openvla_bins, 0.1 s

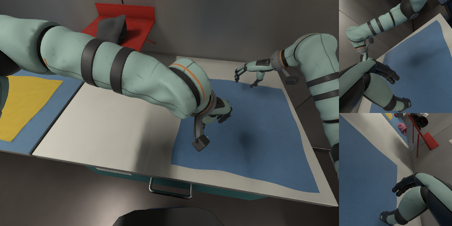R 296 -120 559, 0 49 87, -84 -47 27, 46, tips 13 10 104, 18 68 105, 4 69 105. L 114 26 386, 2 51 86, -91 38 -20, 43, tips 13 -11 105, 17 -65 105, 3 -67 105. Base. Head -3 42. Camera 1288, 1 -59 -81

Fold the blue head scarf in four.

127 125 134 129 126 121 147 128 128 128 128 128 128 128 128 128 143 144 130 127 136 143 145 128 128 128 128 128 128 128 128 128 128 128 128 128 128
